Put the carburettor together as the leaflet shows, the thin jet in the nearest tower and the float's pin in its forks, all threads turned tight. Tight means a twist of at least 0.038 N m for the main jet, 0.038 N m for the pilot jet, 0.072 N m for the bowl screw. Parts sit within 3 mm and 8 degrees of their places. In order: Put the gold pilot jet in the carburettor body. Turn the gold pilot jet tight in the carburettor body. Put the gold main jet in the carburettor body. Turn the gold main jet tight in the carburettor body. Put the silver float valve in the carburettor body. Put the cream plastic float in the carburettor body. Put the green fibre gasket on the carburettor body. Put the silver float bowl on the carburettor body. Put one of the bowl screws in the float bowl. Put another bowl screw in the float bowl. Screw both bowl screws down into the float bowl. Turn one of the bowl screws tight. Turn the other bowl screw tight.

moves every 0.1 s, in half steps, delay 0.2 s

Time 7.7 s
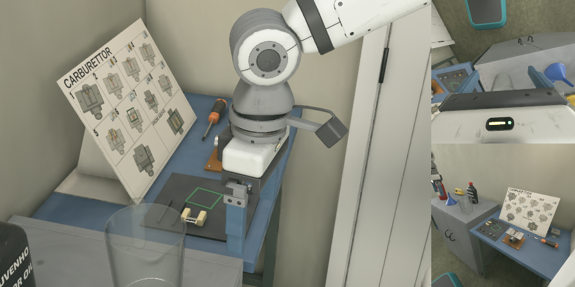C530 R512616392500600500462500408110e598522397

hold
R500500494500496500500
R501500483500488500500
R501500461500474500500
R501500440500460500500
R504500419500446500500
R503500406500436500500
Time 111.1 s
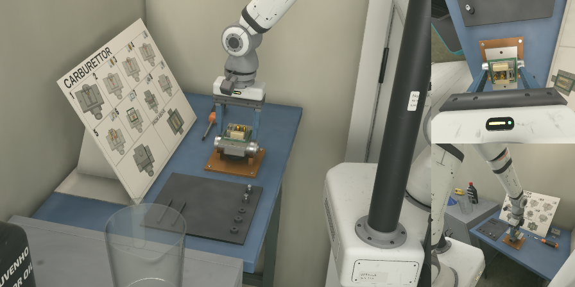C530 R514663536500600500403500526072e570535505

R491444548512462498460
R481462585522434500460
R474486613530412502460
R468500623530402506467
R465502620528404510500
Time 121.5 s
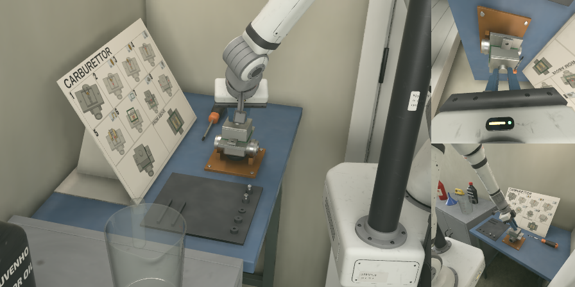C530 R513653538499583555400500497019e572532491

hold
hold
hold
hold
hold
R502502501
hold
R502504501
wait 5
R500500500
R500498500500500500511
hold
hold
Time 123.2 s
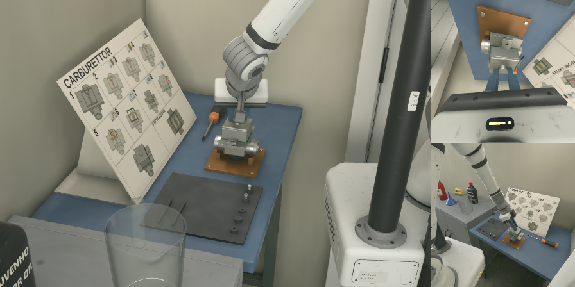C530 R513653538499584555400500497019e572532491

R500498500
hold
hold
hold
R501488498
R501476492498500499488
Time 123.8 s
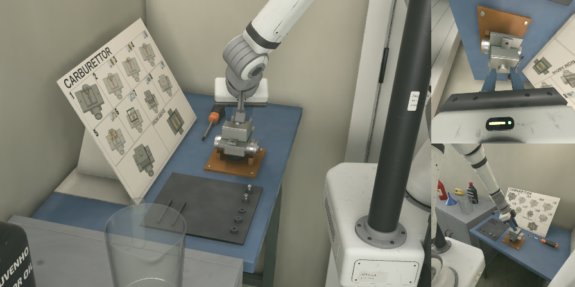C530 R513653538499584555400500497030e572532491

R503472467494498500500
R507480438487496501500
R508496408478496500500
R509516391472496499500
R508532384468494498500
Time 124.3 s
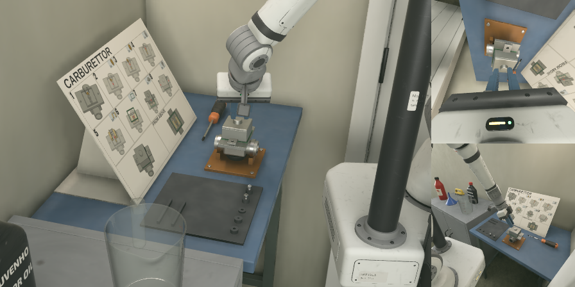C530 R515648526498588547400500495018e579528487

R509540386467494497500
R507550395467496497500
R507560405467496497500
R503564430466498499500
R503562456468498499500
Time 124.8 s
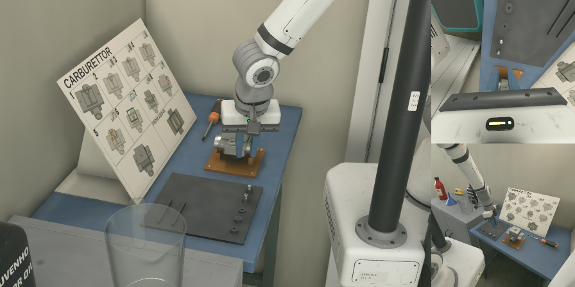C530 R517659497499598521400501491018e577529483

R501550477475500498500
R500536489481500499500
R500518496489500500500
R502506501
hold
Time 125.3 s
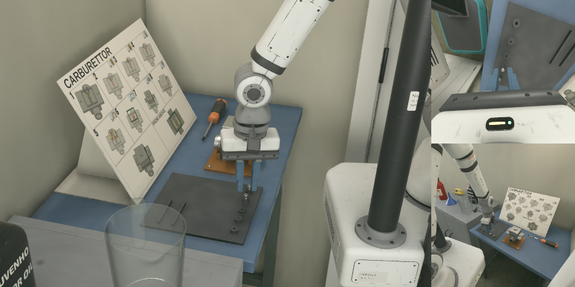C530 R517671491500600501400500490018e568533485

R500500500
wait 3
R502510501
R501520503498500499500
R499524502
R499520502
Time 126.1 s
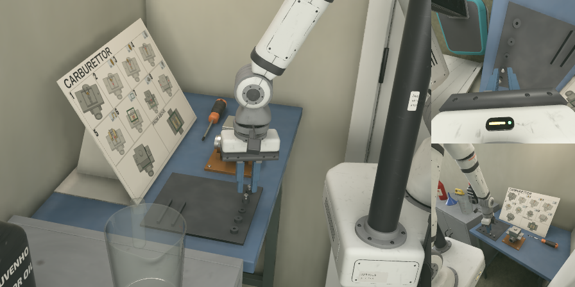C530 R518672491500600501400500490018e566534486

R502512501
hold
R500500500
R500500500500500500482
hold
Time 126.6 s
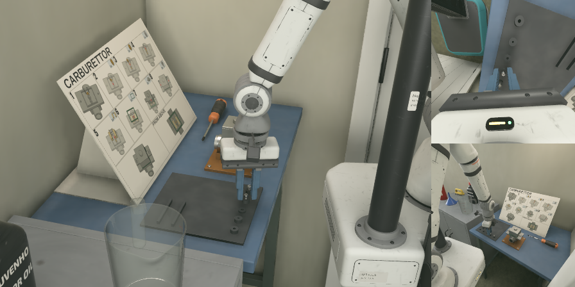C530 R517676491500600500400500490018e564535486

R500500500
hold
hold
hold
hold
hold
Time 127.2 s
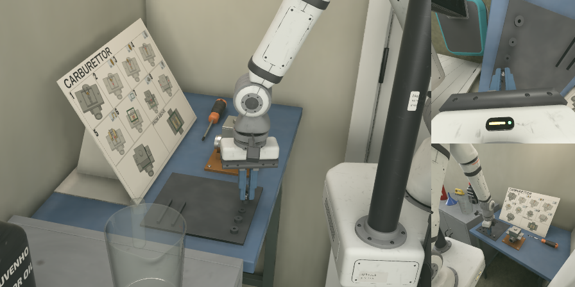C530 R517676491500600500400500490007e564535486

R500488500
R499472502
R497450512
R495434526
R491436557
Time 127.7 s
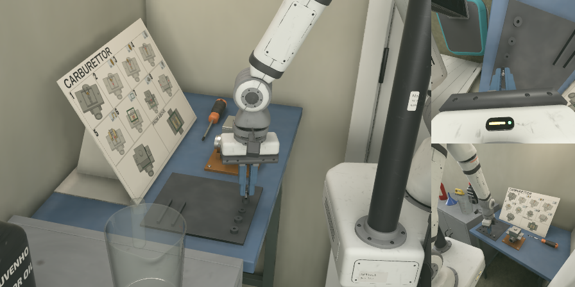C530 R517670492500600500400500490007e568533486

R484448584
R480460600
R481464603
R485470593
R486480581
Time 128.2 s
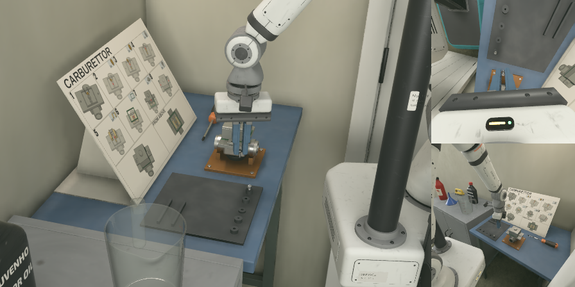C530 R513656516500600499400500490007e575530493

R490500550
R494518519
R499516502
R501506498502500501500
hold
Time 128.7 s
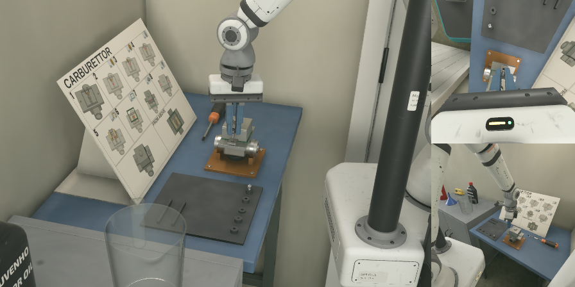C530 R511656525500600500400500490007e573532498

hold
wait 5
R500502500
R497508501
R497510501
R499508502
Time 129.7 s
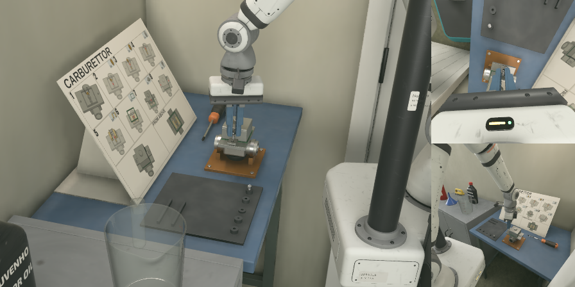C530 R511657525500600501400500490007e572533498

R500506500
R501508498
R501508498
R503506499
hold
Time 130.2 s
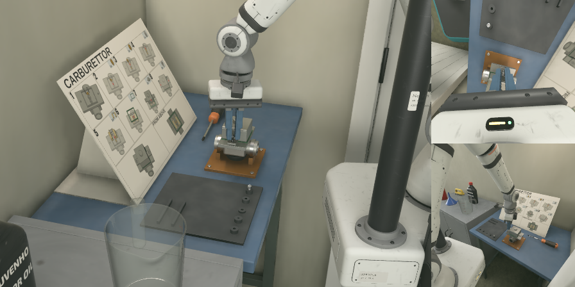C530 R511659525500600501400500490007e571533499

R498502499
hold
R497500501
R499500502
R501500503
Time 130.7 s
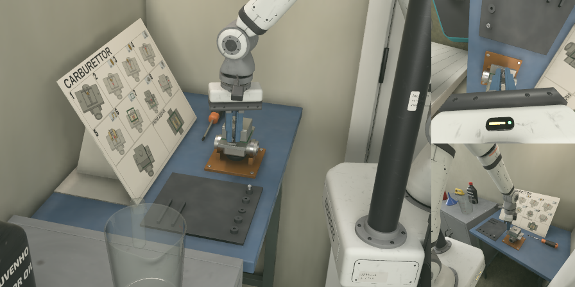C530 R511660524500600501400500490007e570534499

hold
R502500501
R503502499
R500502500
R500502500
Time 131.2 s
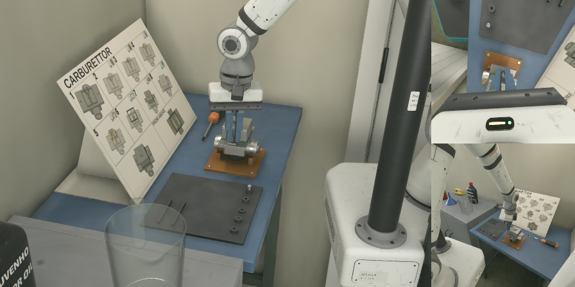C530 R511660525500600500400500490007e571534499

R500502500
R500504500
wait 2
R497504501500548500500
R496504500498596499500
R495504502498618499500
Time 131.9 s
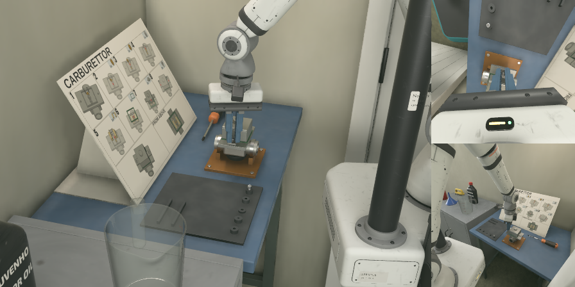C530 R511660525500600501400500494007e570534499

R497504503500612500510
R497504501500572500505
R500504500500528500500
R500504500
hold
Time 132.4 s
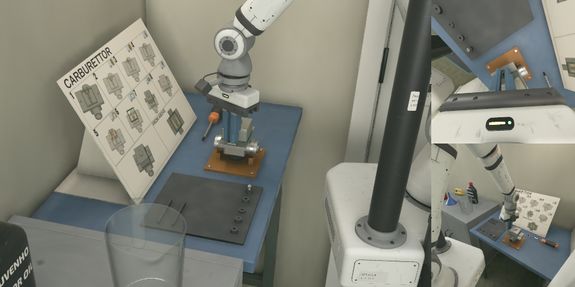C530 R510661525501600500428501569012e569534500

hold
R500484500
R501470498500496500500
R506462490499474502500
R511464479500446500506
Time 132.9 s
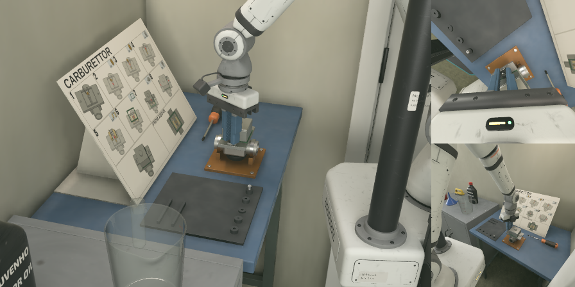C530 R510659525501600500428500570012e571533499

R514484467500418500500
R518508458500400500500
R520520457500392500500
R520520457500390500500
R520520457500392500500
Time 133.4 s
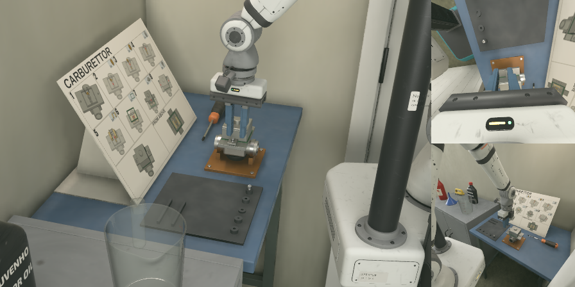C530 R513655517500600500401500512018e576530494

R519522456500392500500
R518522458500392500500
R519524460500394500500
R517532464501410498500
R514540471501430498500
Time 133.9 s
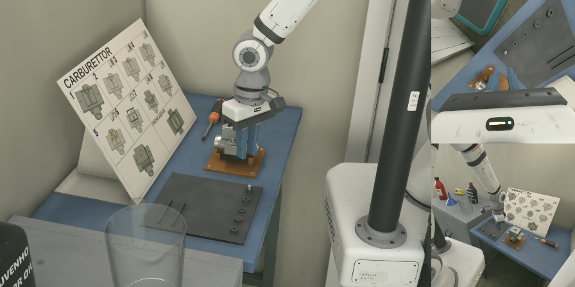C530 R518661506499600500436500423018e576530490

R507542483500458500500
R502534494
R500520500
R500506500500500500500
hold
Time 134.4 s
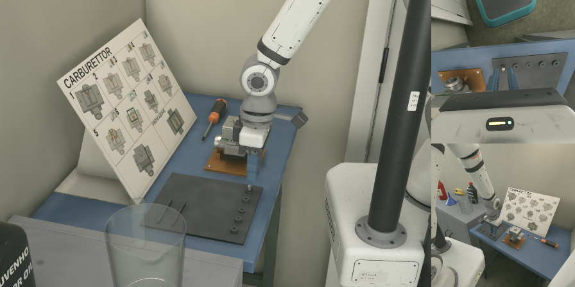C530 R521670501500600500475500403018e570533490

hold
hold
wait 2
R500510500
R499518502
R499522502
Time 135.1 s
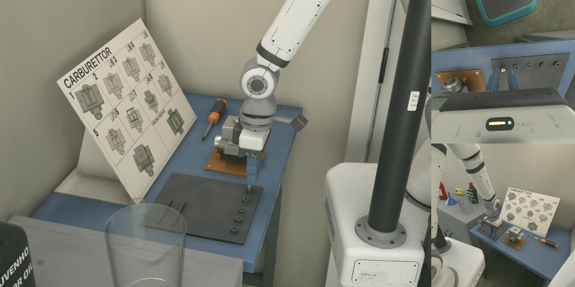C530 R521671501500600500475500403018e569533490

R500520500
hold
R500504500
hold
R500500500500500500482
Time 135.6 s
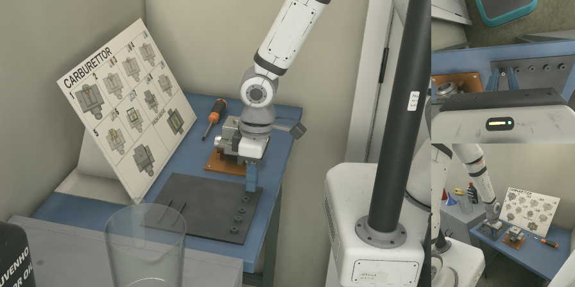C530 R521675501500600500475500403018e566535491

R500500500
hold
hold
hold
hold
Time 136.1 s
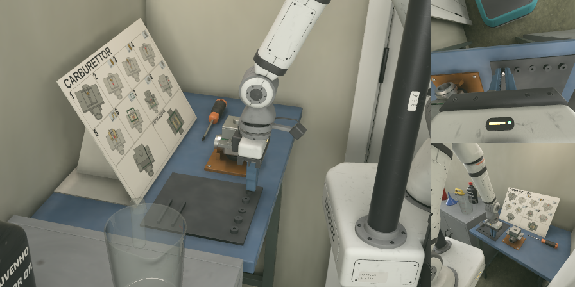C530 R521675501500600500475500403008e566535491

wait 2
R500486500
R501468503500496500500
R500440515500482500500
R497422533500462500500
R494422560500430500500
R494434582501404498500
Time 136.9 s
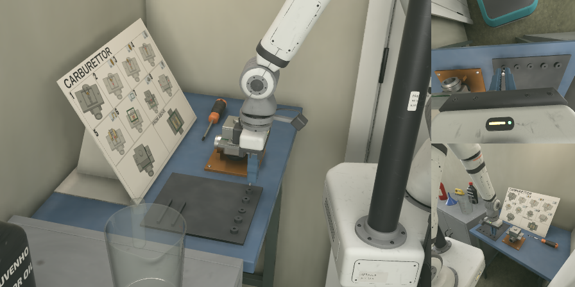C530 R520666503499600500484500401008e575530491

R491442594501394498500
R490446596501390498500
R491454594502390501500
R491466594502390501500
R492486592503390499500
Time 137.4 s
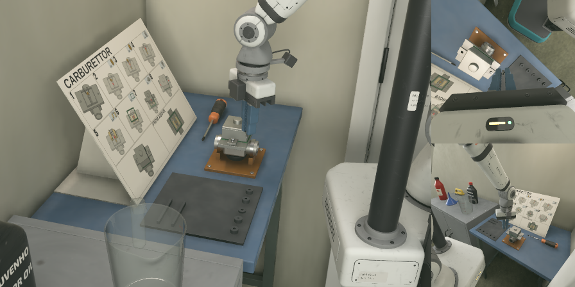C530 R518649528500600499574500432008e582529497

R491504588503396499500
R493526569502420501500
R496542546500446500500
R497544523500472500500
R500536506502490501500
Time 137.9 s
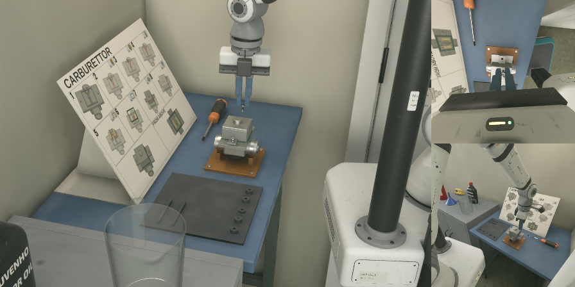C530 R516650547500600499600500502008e576533507

R501520498
R501506498
hold
hold
hold
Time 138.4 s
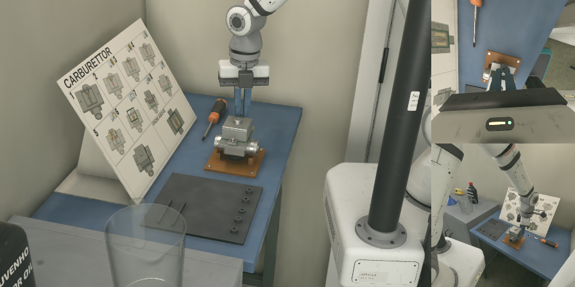C530 R516656548500600500600500510008e573535509

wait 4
R500502500
R501506498
R501510498
R500510500
R500508500
R500508500
R500506500
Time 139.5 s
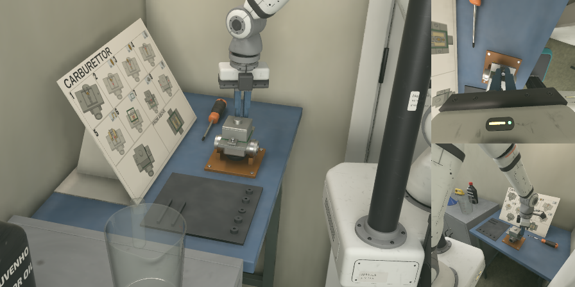C530 R516658548500600500600500510008e572535510

R500504500
R500502500
R500502500
R502502501
R503500499
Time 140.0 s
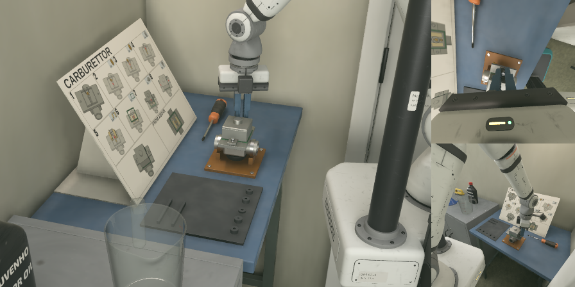C530 R516660548500600500600500510008e572536510

R501500498
R497500497
hold
R498500499
hold
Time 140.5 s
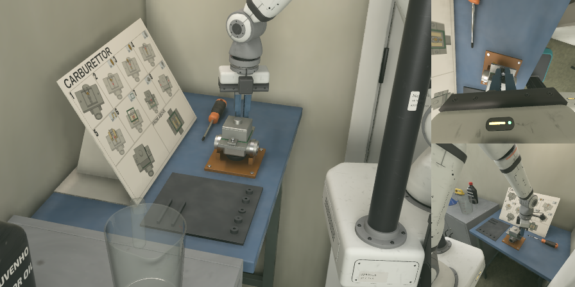C530 R516660548500600500600500510008e572536510

R500502500
R500504500
R500504500
hold
hold
R501502498500548500500
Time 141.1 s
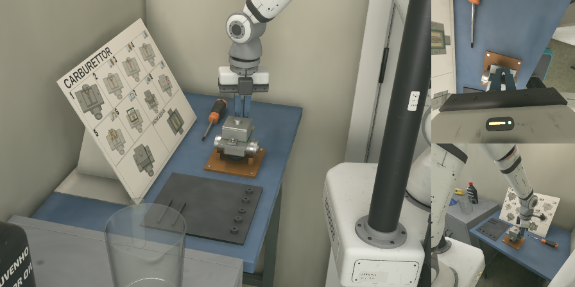C530 R516660548500600500600500510008e571536510

R503502499500596500500
R503502497499618502500
R503502497499612502510
R503502499498572499504
R501502498498528499500
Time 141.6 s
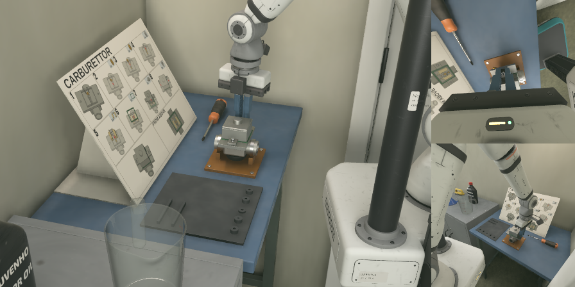C530 R517661548499600500580501439008e572536510

hold
hold
hold
hold
R500486500
R500470500
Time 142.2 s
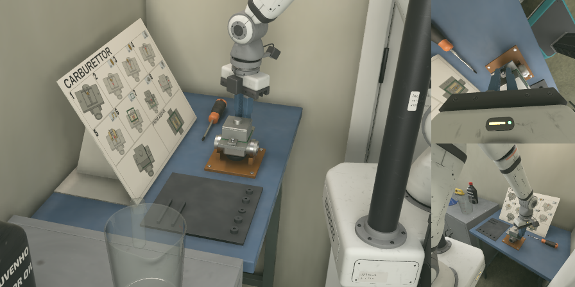C530 R517661548500600499571500430012e572536510

R500444500
R501428498500502500500
R500436496500510500500
R499458493500516500540
R497482492500520500540
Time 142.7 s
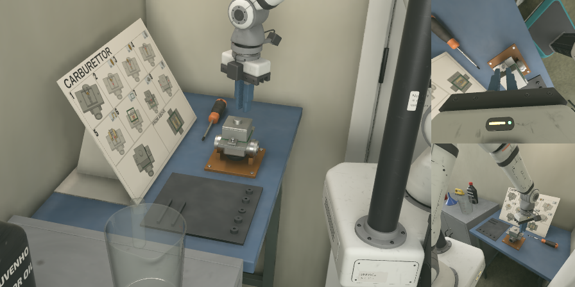C530 R517647547499600500569500428012e579531505

R496496490500524500540
R496504490500524500540
R496506490500524500540
R498508490500524500540
R498508488500524500540
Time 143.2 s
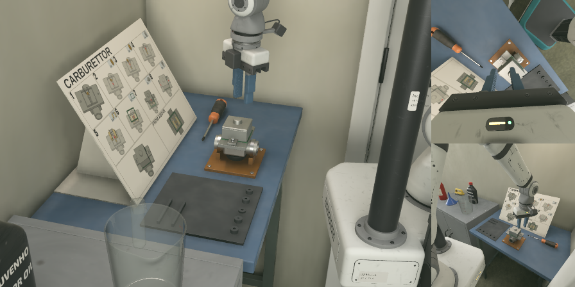C530 R516645545499600500555500417038e579531503

R497508488500524500540
R496508490498524499539
R498508490498524499500
R498508490500524500500
R496508490500524500500
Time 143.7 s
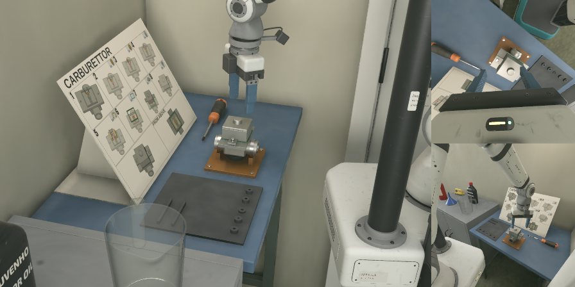C530 R515647542500600500535500406083e578531503

R496510490500524500500
R496512490500524500500
R498512488500524500500
R498514488500524500500
R496518490500524500500
